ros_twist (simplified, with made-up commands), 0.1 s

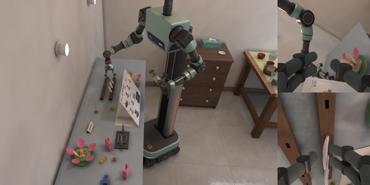R 347 -343 874, 4 46 -89, -82 52 23, 18, tips 0 -18 146, 12 17 146, -12 17 147. L 139 13 1097, -15 -99 -8, -46 14 -88, 20, tips 0 19 145, 12 -18 147, -12 -18 146. Base. Camera 1078 1291 2192, -42 -65 -64, -86 51 5

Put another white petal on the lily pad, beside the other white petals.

right_twist: {linear: {x: 0.000, y: 0.000, z: 0.000}, angular: {x: 0.00, y: 0.00, z: 0.00}}
right_gripper: {position: 0.010}
right_thumb: {thumb_x: 0.000, thumb_y: 0.025, thumb_z: 0.000}
right_index: {index_x: 0.000, index_y: -0.020, index_z: 0.000}
right_middle: {middle_x: 0.000, middle_y: -0.025, middle_z: 0.000}
left_twist: {linear: {x: 0.000, y: 0.000, z: 0.000}, angular: {x: 0.00, y: 0.00, z: 0.00}}
left_gripper: {position: 0.020}
left_thumb: {thumb_x: 0.000, thumb_y: 0.000, thumb_z: 0.000}
left_index: {index_x: 0.000, index_y: 0.000, index_z: 0.000}
left_middle: {middle_x: 0.000, middle_y: 0.000, middle_z: 0.000}
cmd_vel: {linear: {x: 0.000, y: 0.000}, angular: {z: 0.00}}
